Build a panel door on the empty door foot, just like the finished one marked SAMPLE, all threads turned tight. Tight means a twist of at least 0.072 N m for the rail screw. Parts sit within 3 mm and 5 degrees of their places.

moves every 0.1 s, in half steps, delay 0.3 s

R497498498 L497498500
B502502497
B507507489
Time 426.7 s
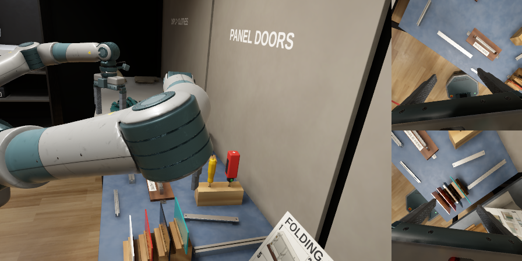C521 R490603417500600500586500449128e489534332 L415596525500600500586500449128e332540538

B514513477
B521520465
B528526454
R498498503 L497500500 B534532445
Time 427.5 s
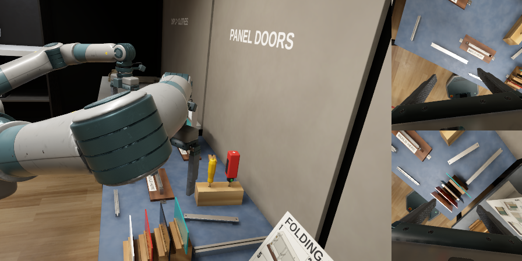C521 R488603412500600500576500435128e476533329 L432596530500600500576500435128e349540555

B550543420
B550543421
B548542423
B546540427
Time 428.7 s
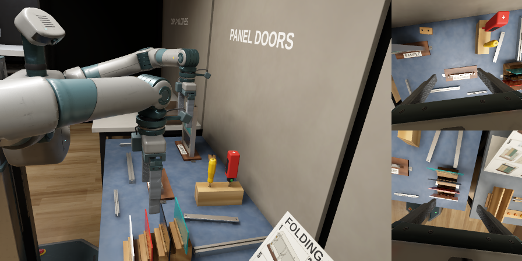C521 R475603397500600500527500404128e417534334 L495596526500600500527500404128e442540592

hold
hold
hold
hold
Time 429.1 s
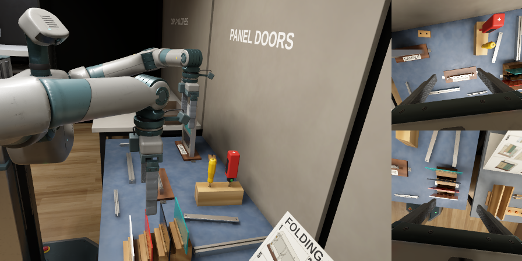C521 R474603396500600500525500403128e414534336 L497596524500600500525500403128e447540593

hold
hold
hold
R497494500 L497496500
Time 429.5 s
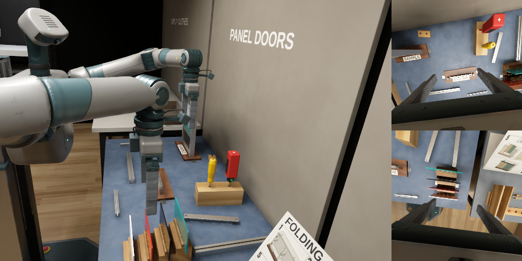C521 R475603396500600500525500403128e414533336 L497596525500600500525500403128e447540593

R499486502e503486502 L498488503e502490497
R499472502e503472502 L498474503e502478497
R496460502e504458501 L498458503e502464497
R496448502e503450502 L496446502e502454497
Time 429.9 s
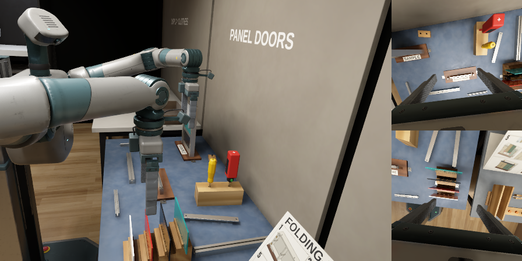C521 R475602396500600500525500403128e414534336 L497596525500600500525500403128e447540593

R496440502e503444502 L497440500e501448496
R497438500e503444502 L497440500e501446496
R497440500e503444502 L497442500e501446496
R497444500e503446502 L498444503e502450497
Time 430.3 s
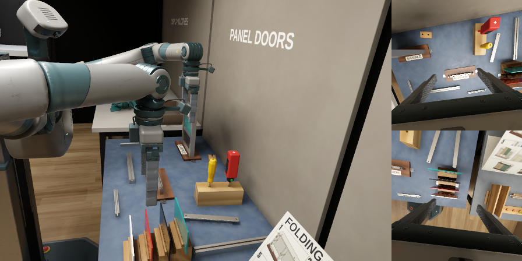C521 R475595396500600500525500403128e414527336 L497588525500600500525500403128e447534593

R497446500e503446502 L498446503e502452497
R497448500e504448501 L498450503e502454497
R496448502e504448501 L497450500e502452497
R496448502e504448501 L497448500e502450497
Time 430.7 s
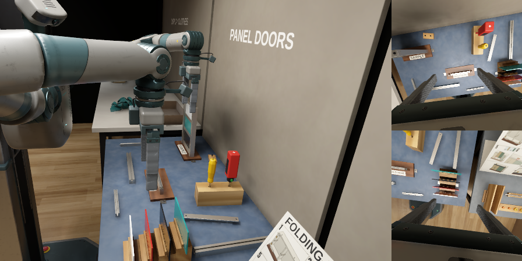C521 R475584396500600500525500403128e414515336 L497577525500600500525500403128e447522593

R496444502e503444502 L497444500e502448497
R497444500e503444502 L496444502e502448497
R497444500e503444502 L496444502e502450497
R497446500e506446502 L498446503e502450497
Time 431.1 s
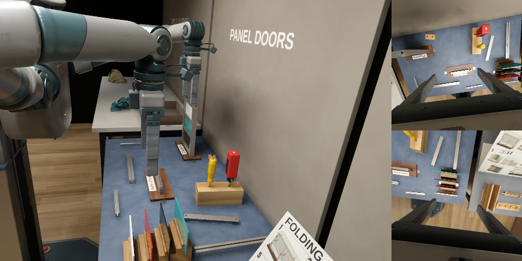C521 R475575396500600500525500403128e414506336 L497568525500600500525500403128e447513593

R498446503e506446502 L498446503e502450497
R498446503e506446502 L498448503e502450497
R496450502e504448501 L496450502e502452497
R497456500e506452499 L496458502e504456498
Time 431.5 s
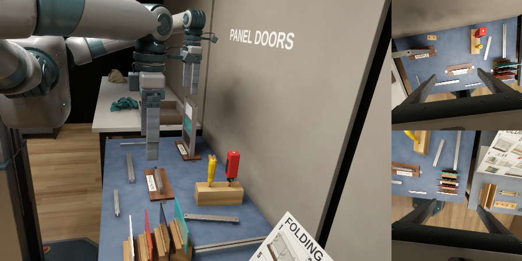C521 R475566396500600500525500403128e414499336 L497559525500600500525500403128e447506593

R497468500e506464499 L497468500e504466498
hold
hold
hold
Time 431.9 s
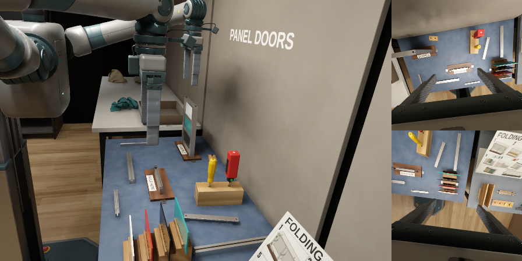C521 R475557396500600500525500403128e414488336 L497551525500600500525500403128e447495593

hold
hold
hold
R496496502
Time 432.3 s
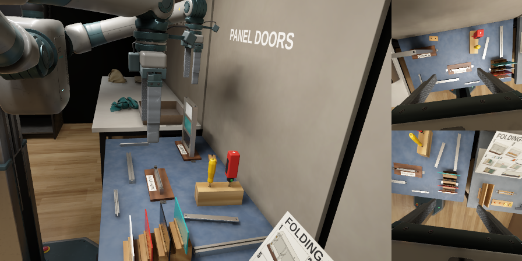C521 R475557396500600500525500403128e414488336 L497550525500600500525500403128e447494593

hold
R493498502501500498500
R490502503504500498500
R488504503507500498500e496546482
R486508504510500497500e497564478
R487510510512500497500e501582476
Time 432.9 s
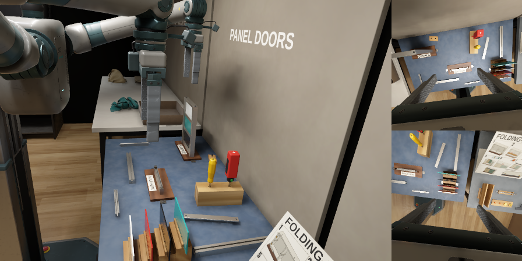C521 R474557396500600501525501403128e414489335 L497550525500600500525500403128e447494593

R486512517514498496500e506590479
R489514524514496496500e515598484
R491514531512494494500e524606489
R496512538512494494500e534602499
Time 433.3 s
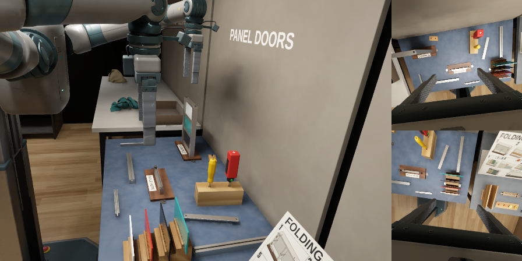C521 R473559397502600508525508404128e413503331 L497550525500600500525500403128e447494593

R498508542511492493500e538600504
R499506543511490493500e544592509
R501502544509490492500e548580517
R501500541508490493500e545570517
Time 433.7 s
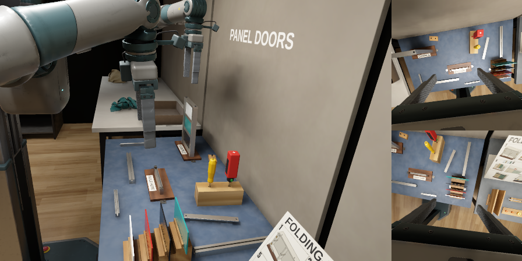C521 R472561404505599516529514405128e418522330 L497550525500600500525500403128e447494593

R503498535505492494500e542558518
R502496527504494495500e535540517
R501496518502496497500e521522512
Re512512507
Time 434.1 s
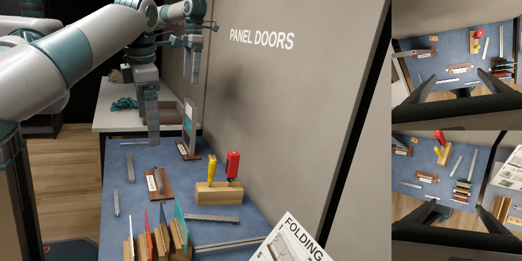C521 R473562411508597522535517408128e426534332 L497550525500600500525500403128e447494593

hold
hold
hold
hold
